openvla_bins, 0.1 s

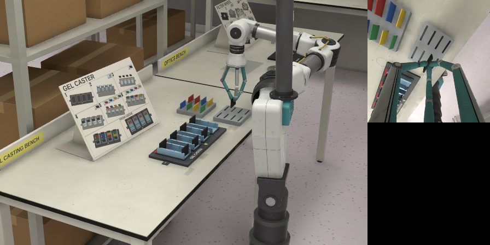R 212 -101 2566, -2 92 40, 89 20 -41, 0, tips 0 -9 198, 4 3 198, -3 3 199. Base. Camera 1953, 1 -91 -41

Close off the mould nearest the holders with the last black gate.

119 134 114 127 129 128 58 128 128 128 128 128 128 128 128 128 128 128 128
